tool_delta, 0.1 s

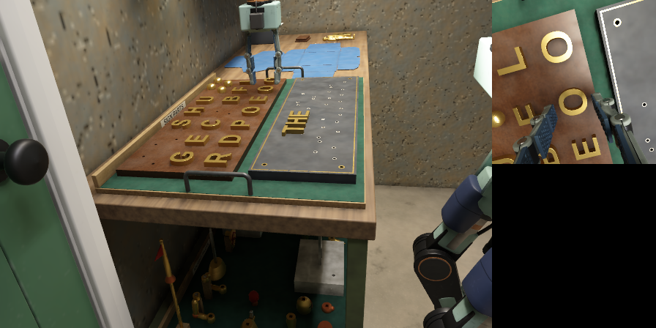R 23 283 1059, 0 100 0, 97 0 -25, 54. Base. Camera 1202, -4 46 89, 100 9 0

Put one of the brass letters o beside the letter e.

R500500507500500500500 B500500500
